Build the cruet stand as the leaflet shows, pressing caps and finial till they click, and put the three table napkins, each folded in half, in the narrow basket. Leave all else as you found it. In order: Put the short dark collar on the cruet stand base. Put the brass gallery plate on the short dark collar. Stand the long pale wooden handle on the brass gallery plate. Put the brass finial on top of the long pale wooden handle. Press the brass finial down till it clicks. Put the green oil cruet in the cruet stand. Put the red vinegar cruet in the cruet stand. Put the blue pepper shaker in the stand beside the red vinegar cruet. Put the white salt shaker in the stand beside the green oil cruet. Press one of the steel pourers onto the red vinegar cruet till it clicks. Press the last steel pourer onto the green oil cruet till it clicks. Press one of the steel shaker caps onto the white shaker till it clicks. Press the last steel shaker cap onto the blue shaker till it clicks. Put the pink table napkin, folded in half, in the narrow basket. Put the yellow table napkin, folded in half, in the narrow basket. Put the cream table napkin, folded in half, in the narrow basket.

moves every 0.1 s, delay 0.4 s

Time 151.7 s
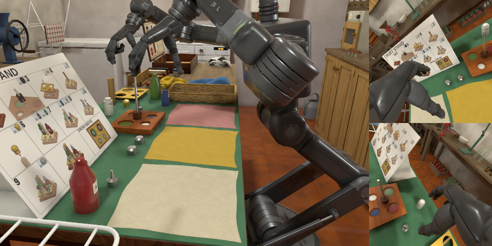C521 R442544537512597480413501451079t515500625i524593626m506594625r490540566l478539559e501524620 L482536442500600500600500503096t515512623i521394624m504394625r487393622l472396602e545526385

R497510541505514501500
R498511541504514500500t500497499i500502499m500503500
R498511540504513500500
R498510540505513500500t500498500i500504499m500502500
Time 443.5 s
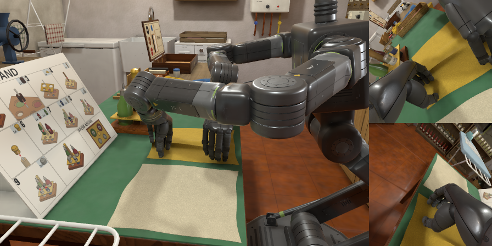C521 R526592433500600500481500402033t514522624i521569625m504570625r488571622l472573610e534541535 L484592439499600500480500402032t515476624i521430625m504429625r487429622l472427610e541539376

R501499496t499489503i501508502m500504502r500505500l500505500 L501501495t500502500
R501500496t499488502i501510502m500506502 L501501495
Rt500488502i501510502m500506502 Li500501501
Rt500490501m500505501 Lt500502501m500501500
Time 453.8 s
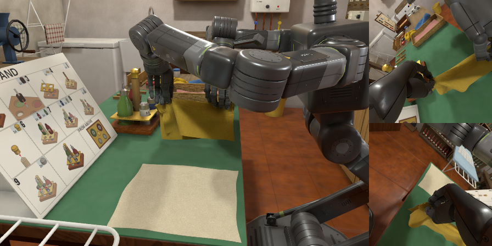C521 R528560452500600500485501401000t518547622i521560624m505549625r487552621l472554609e532525553 L486560457500600500486500401000t519444619i521432625m505460621r487447622l472445609e534529383

L501496501
hold
hold
hold
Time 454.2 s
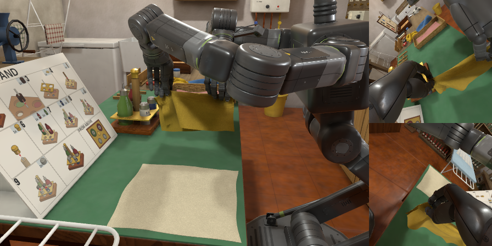C521 R528556452501600500485501401000t518547622i521560624m505549625r487552621l472554609e532522552 L486555457500600500486500401000t519444619i521432625m505460621r487447622l472445609e533526384

hold
hold
hold
hold
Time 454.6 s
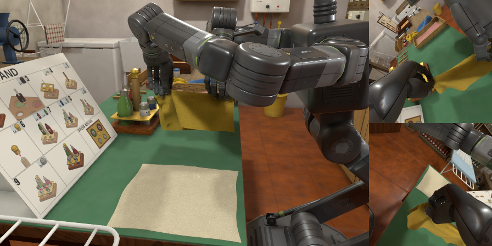C521 R528555452501600501485501401000t518547622i521560624m505549625r487552621l472554609e532522552 L486555458500600500486500401000t519444619i521432625m505460621r487447622l472445609e533526384

hold
hold
hold
hold
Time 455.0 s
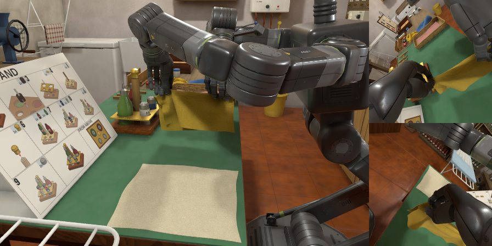C521 R528555452501600500485501401000t518547622i521560624m505549625r487552621l472554609e532522552 L486555458500600500486500401000t519444619i521432625m505460621r487447622l472445609e533526384

hold
hold
B500495500
B500483500
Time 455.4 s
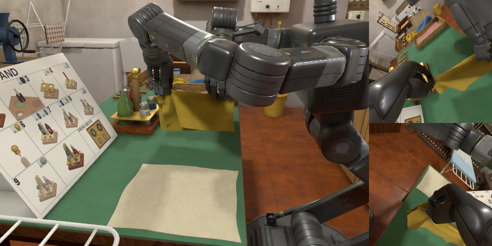C521 R528555452501600500485501401000t518547622i521560624m505549625r487552621l472554609e532522552 L486555458500600500486500401000t519444619i521432625m505460621r487447622l472445609e533526384

B500469500
B500457500
B500448500
B500442500
B500440500
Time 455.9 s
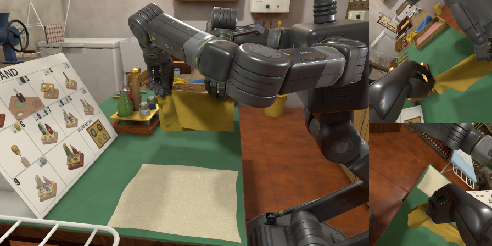C521 R528555453501600501485501401000t518547622i521560624m505549625r487552621l472554609e533522555 L486555459500600500486500401000t519444619i521432625m505460621r487447622l472445609e534526388

B500442500
B501446500
B501452499
B500462499
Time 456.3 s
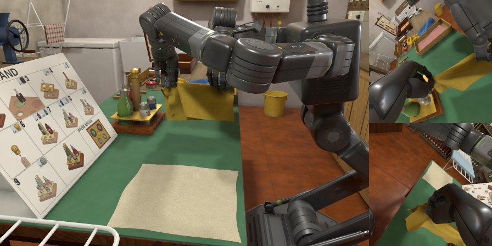C521 R532555477501600500485500401000t518547622i521560624m505549625r487552621l472554609e536522578 L489555483500600499486499401000t519444619i521432625m505460621r487447622l472445609e537526410

B500475500
B500488500
hold
hold
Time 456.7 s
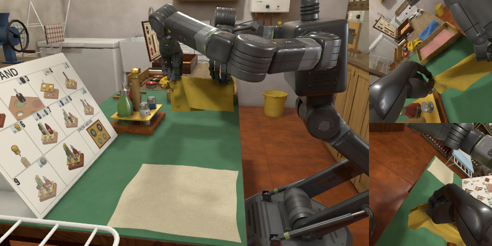C521 R535555500501600500485500401000t518547622i521560624m505549625r487552621l472554609e539522600 L492555506500600499486499401000t519444619i521432625m505460621r487447622l472445609e540526433

hold
hold
hold
hold
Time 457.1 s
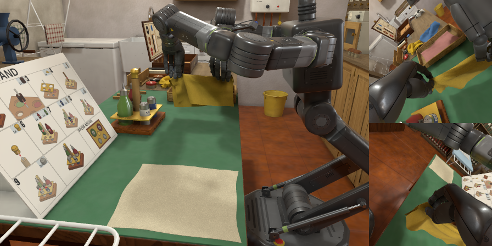C521 R536555508501600500485500401000t518547622i521560624m505549625r487552621l472554609e540522607 L494555514500600499486499401000t519444619i521432625m505460621r487447622l472445609e541526440

L501499499
L501499500
R501499502 L501499503
R502499507 L501499507
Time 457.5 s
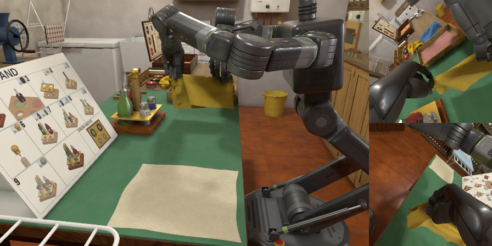C521 R536555507501600500485501401000t518547622i521560624m505549625r487552621l472554609e540522608 L493555513500600500486500401000t519444619i521432625m505460621r487447622l472445609e541526440

R502500511 L502499511
R502500514 L502499514
R502499516 L502500515
R502499517 L502500516
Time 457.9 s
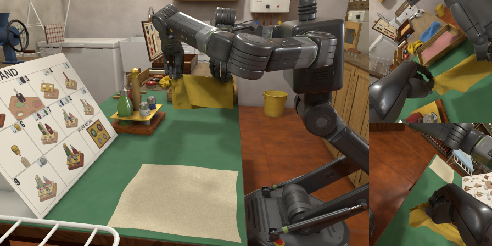C521 R536555507501600501485501401000t518547622i521560624m505549625r487552621l472554609e540522608 L493555513500600500486500401000t519444619i521432625m505460621r487447622l472445609e541526440

R502500517 L502500517
R502500517 L502499518
R503500517 L502499517
R502500517 L502500517
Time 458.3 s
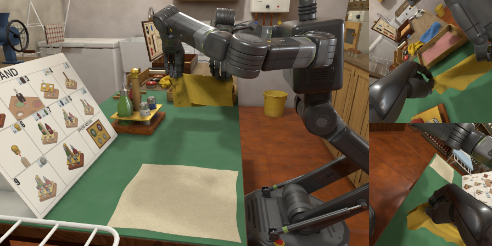C521 R536555513501600500485500401000t518547622i521560624m505549625r487552621l472554609e541523613 L494555519500600500486500401000t519444619i521432625m505460621r487447622l472445609e539526443

R502500517 L502500517
R502500517 L503500517e495497509
R502499517 L503499517
R503499517 L502499518
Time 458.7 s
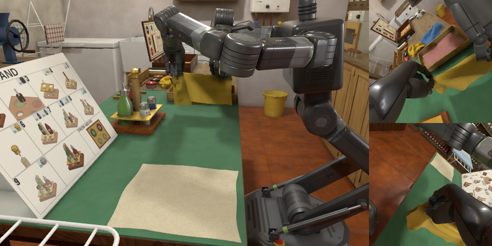C521 R537556520501600500485500401000t518547622i521560624m505549625r487552621l472554609e542524620 L494556526500600499486500401000t519444619i521432625m505460621r487447622l472445609e536526447

R502500516 L502500517
R502500517e506501515 L502500517
R502500517500500501500e507500517 L502499517
R502500517e507502516 L502499517
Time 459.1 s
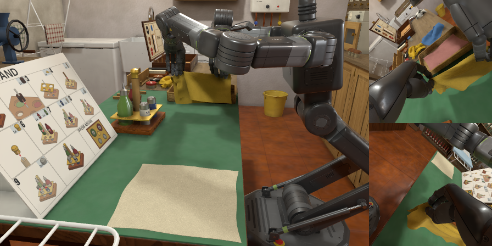C521 R537556527501600500485500401000t518547622i521560624m505549625r487552621l472554609e544526627 L494556533500600499486500401000t519444619i521432625m505460621r487447622l472445609e534525451

R502500517e507504515 L502500517
R502500517e508504516 L502500517
R502501517e508503515 L503500517
R503501516 L503501517
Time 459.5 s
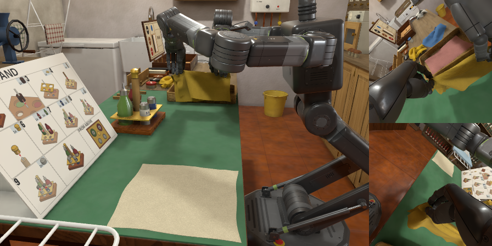C521 R537557534500600500485500401000t518547622i521560624m505549625r487552621l472554609e547526633 L495556540501600499486500401000t519444619i521432625m505460621r487447622l472445609e531525456

R503502516i499490496 L502502516
R502503516 L502503516
R502504516 L502504516
R503504515 L503504515
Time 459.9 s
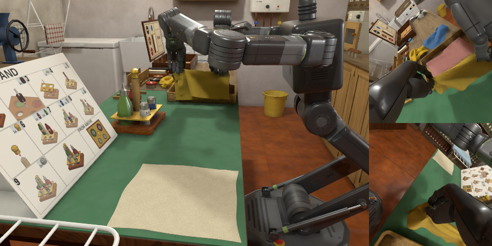C521 R537557541500600500485500401000t518547622i521560624m505549625r487552621l472554609e550527640 L495557547500600499486499401000t519444619i521432625m505460621r487447622l472445609e529525461

R503504515 L503504515
R503505515 L503504515e497499512
R502505516 L502505515e497499512
R502505515 L502505515
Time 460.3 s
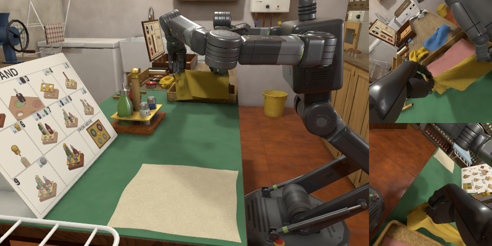C521 R538559548500600500485500401000t518547622i520561624m505549625r487552621l472554609e554529646 L495559555500600499486499401000t519444619i521432625m505460621r487447622l472445609e527526466

R503506515 L503506515
R503506514 L503506515
R503507514 L503507514
R503508513 L503507513
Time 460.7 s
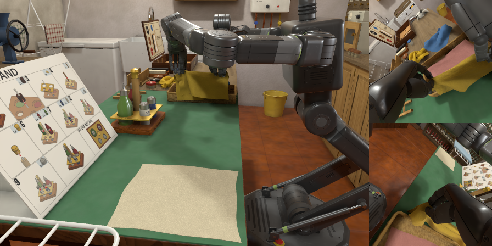C521 R538561555500600500485500401000t518547622i520561624m505549625r487552621l472554609e558532652 L496561561500600499486499401000t519444619i521432625m505460621r487447622l472445609e526526471

R503508513 L503508513
R503508513 L503508513
R503508513 L503508513
R503508512 L503508513
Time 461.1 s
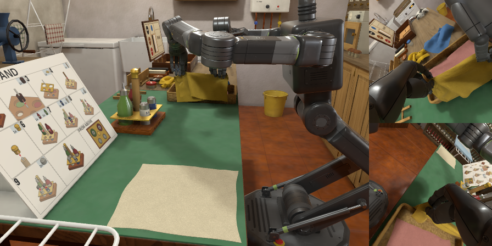C521 R539564562500600500485500401000t518547622i520561624m505549625r487552621l472554609e563534657 L497564568500600499486499401000t519444619i521432625m505460621r487447622l472445609e525527476

R503508512e513502511 L503508512501500501500
R503509513 L503508513
R503508513500500500500 L503508512
R503508513 L503509513e499501514
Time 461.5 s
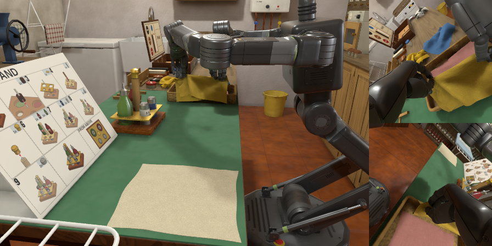C521 R540568568500600500485500401000t518547622i520561624m505549625r487552621l472554609e568537662 L498568574500600499486499401000t519444619i521432625m505460621r487447622l472445609e524529481

R503508512 L503508513
R503509512 L503507513
R503509512 L503508512
R503509513 L503509512
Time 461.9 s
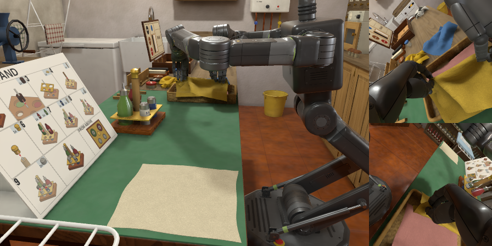C521 R541573574500600500485500401000t518547622i520561624m505549625r487552621l472554609e574538667 L499572580500600500486500401000t519444619i521432625m505460621r487447622l472445609e523531486

R503509512 L503509511500500500500
R503509511 L503509512
R503509511 L503509511
R503509511 L503509511
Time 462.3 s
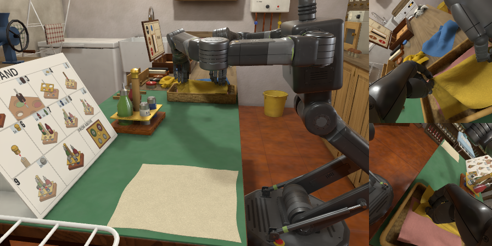C521 R542577579500600500485500401000t518547622i520561624m505549625r487552621l472554609e580540670 L499576586500600500486500401000t519444619i521432625m505460621r487447622l472445609e523532491

R502508510 L502509509
R502507508 L503507508
R502505505 L502504505
R501502502 L501502503
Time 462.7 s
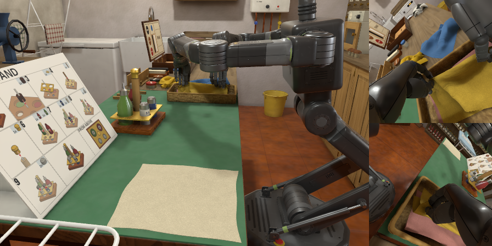C521 R543581585500600500485500401000t518547622i520561624m505549625r487552621l472554609e585541673 L500581591500600500485500401000t519444619i521432625m505460621r487447622l472445609e524535496

hold
R501500500
hold
R501499499
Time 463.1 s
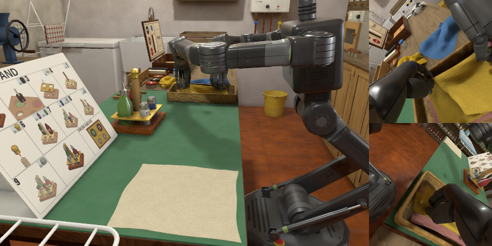C521 R543585589500600500485500401000t518547622i520561624m505549625r487552621l472554609e589542675 L501584595500600500486500401000t519444619i521432625m505460621r487447622l472445609e524537500

hold
hold
R501498497 L501498498
L500498497
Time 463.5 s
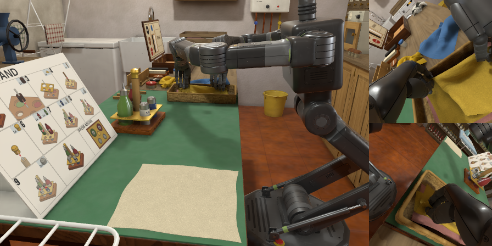C521 R543585589500600500485500401000t518547622i520561624m505549625r487552621l472554609e590542675 L501585596500600500486500401000t519444619i521432625m505460621r487447622l472445609e524537501

R500499497
L501499498
R501499499
hold
R501498498 L501498499
R500496496 L500496497
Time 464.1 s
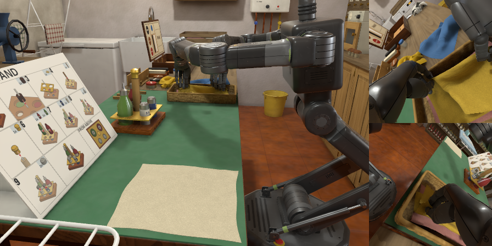C521 R543585589500600500485500401000t518547622i520561624m505549625r487552621l472554609e589542675 L501585595500600500486500401000t519444619i521432625m505460621r487447622l472445609e524537500

R500492494 L499492494
R499488491 L499488490
R498485488 L498485487e498490491
R498483486 L497483485
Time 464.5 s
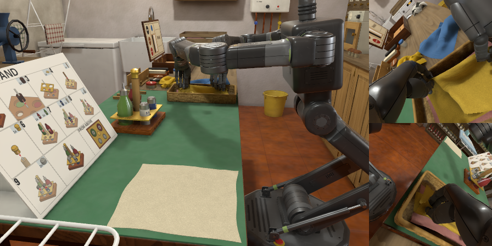C521 R543585588500600500485500401000t518547622i520561624m505549625r487552621l472554609e589542675 L501585595500600500486500401000t519444619i521432625m505460621r487447622l472445609e524537500

R498481485 L498482485
R498481485 L498481485
R498481485e484491492 L498481485
R498481485e485490493 L497481485
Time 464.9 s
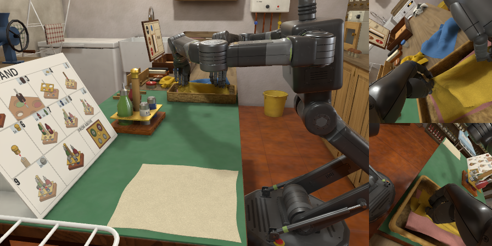C521 R542580584500600500485500401000t518547622i520561624m505549625r487552621l472554609e585541673 L500580591500600500486500401000t519444619i521432625m505460621r487447622l472445609e524534496

R498481485 L497480486
R498481486 L498481486
R498481486 L498481486
R498481485 L498480485
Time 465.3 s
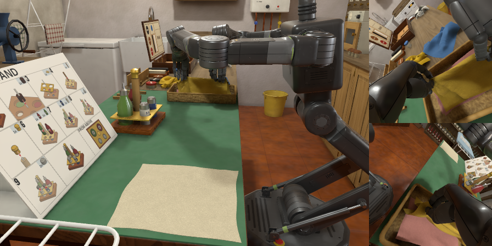C521 R541572578500600500485500401000t518547622i520561624m505549625r487552621l472554609e578539670 L499572584500600500486500401000t519444619i521432625m505460621r487447622l472445609e523531491

R498481485 L498481485
R498482485 L497482485
R498483484 L497483484e501490491
R498485482 L498485482
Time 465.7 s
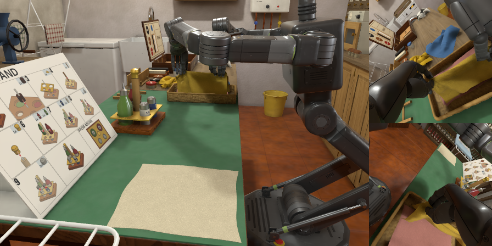C521 R540564573500600500485500401000t518547622i520561624m505549625r487552621l472554609e572535666 L497564579500600500486500401000t519444619i521432625m505460621r487447622l472445609e523527486

R498487480 L498487480
R498489479 L497489480
R497492479 L497493480
R497496479e487494485 L497496479
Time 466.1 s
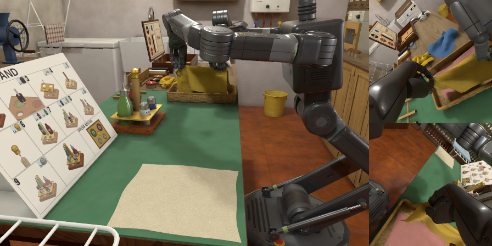C521 R539557566500600500485500401000t518547622i520561624m505549625r487552621l472554609e566531660 L496557572500600500486500401000t519444619i521432625m505460621r487447622l472445609e524524482

R498500479e488495485 L498500478
R498503478 L498502478
R498504478 L497504479
R498504481 L497504481
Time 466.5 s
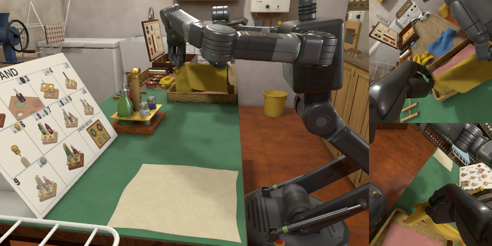C521 R537553557500600500485500401000t518547622i520561624m505549625r487552621l472554609e559528653 L495553564500600500486500401000t519444619i521432625m505460621r487447622l472445609e525522475

R499504485 L499504484
R500502489 L500502489
R500500494 L500500494
Le500497500
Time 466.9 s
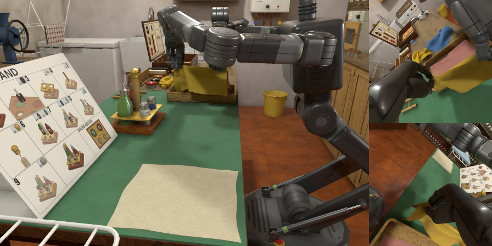C521 R536554548500600500485500401000t518547622i520561624m505549625r487552621l472554609e553526646 L493555554500600500486500401000t519444619i521432625m505460621r487447622l472445609e527524468

hold
L501499501
hold
hold
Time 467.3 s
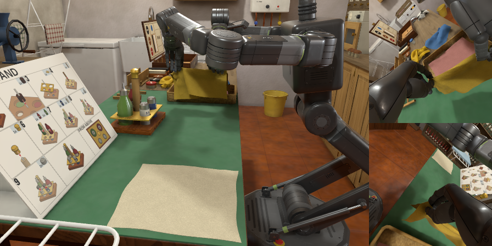C521 R535556543500600500485500401000t518547622i520561624m505549625r487552621l472554609e551527641 L493556550500600500486500401000t519444619i521432625m505460621r487447622l472445609e528525464

hold
R502500501 L501499501
R502500502 L502499502
hold
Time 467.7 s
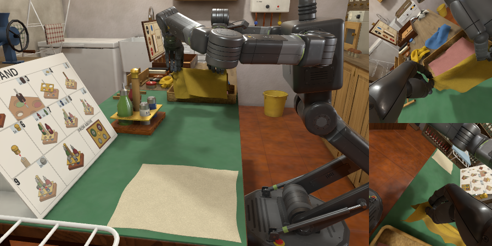C521 R535556544500600500485500401000t518547622i520561624m505549625r487552621l472554609e551527641 L493556550500600500486500401000t519444619i521432625m505460621r487447622l472445609e528524464

hold
hold
hold
hold
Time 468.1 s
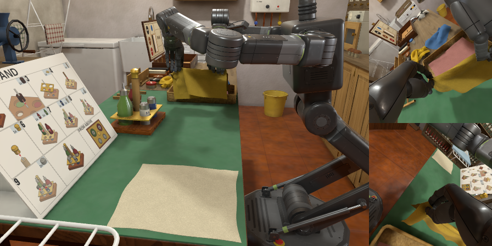C521 R535556544500600500485500401000t518547622i520561624m505549625r487552621l472554609e551527642 L493556550500600500486500401000t519444619i521432625m505460621r487447622l472445609e528525464

hold
hold
hold
hold
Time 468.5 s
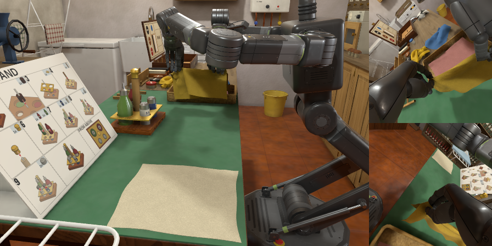C521 R535556544500600500485500401000t518547622i520561624m505549625r487552621l472554609e551527642 L493556550500600500486500401000t519444619i521432625m505460621r487447622l472445609e528525464

hold
hold
hold
hold
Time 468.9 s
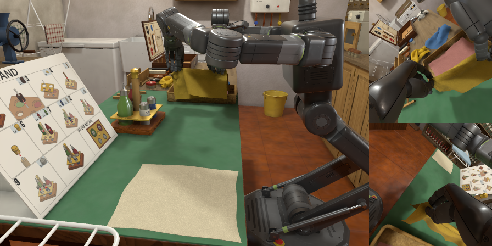C521 R535556544500600500485500401000t518547622i520561624m505549625r487552621l472554609e551527642 L493556550500600500486500401000t519444619i521432625m505460621r487447622l472445609e528525464

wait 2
R501500500 L501501501
R502503501 L501503501
R502507502 L501506502
R501509503 L501508503
